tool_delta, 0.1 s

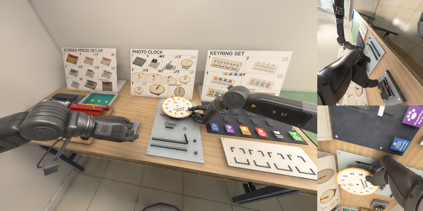R 158 408 392, -77 36 54, 29 93 -21, 2, tips 15 38 125, 24 55 126, 6 54 126, -10 40 66, -21 39 59. L -135 353 224, 13 84 53, -98 2 21, 44, tips 15 -6 124, 15 -87 126, 6 -44 74, -10 -40 66, -21 -39 59. Base. Head 10 32. Camera 1253, -2 68 74, 100 3 0

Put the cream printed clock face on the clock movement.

R500499500506500500498t501507498i500496500m500496498r500500500l500500500 L500500500500500500501t500500500i500500500m500500500r500500500l499500500 B500500500 E500500
